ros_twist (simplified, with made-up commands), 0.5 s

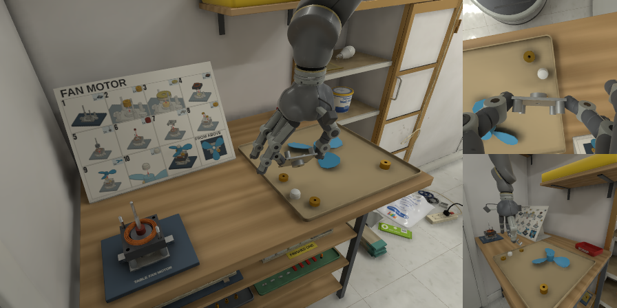R 560 111 121, 2 1 -100, 22 98 2, 72, tips 0 -50 176, 30 100 173, 0 45 178, -30 100 173. Base. Camera 117 463 488, 78 -32 -55, -41 -91 -5

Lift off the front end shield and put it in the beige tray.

twist: {linear: {x: -0.103, y: -0.106, z: -0.038}, angular: {x: 0.00, y: 0.02, z: -0.32}}
gripper: {position: 0.057}
thumb: {thumb_x: 0.000, thumb_y: 0.000, thumb_z: 0.000}
index: {index_x: 0.000, index_y: 0.000, index_z: 0.000}
middle: {middle_x: 0.000, middle_y: 0.000, middle_z: 0.000}
ring: {ring_x: 0.000, ring_y: 0.000, ring_z: 0.000}
cmd_vel: {linear: {x: 0.000, y: 0.000}, angular: {z: 0.000}}
